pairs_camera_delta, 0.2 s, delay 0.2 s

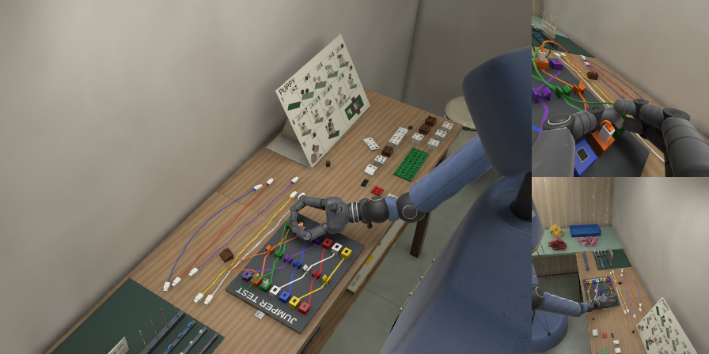R 74 130 1868, -97 13 21, -3 -91 41, 0, tips 0 -11 160, 15 0 156, -15 15 162. Base. Camera 1445, -1 -72 -69

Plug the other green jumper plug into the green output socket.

position x=+2 y=+6 z=+5 rotation rx=+0.0 ry=+0.2 rz=-0.1 thumb thumb_x=+0 thumb_y=+19 thumb_z=-14 index index_x=+0 index_y=-7 index_z=-5 middle middle_x=+0 middle_y=-22 middle_z=-12
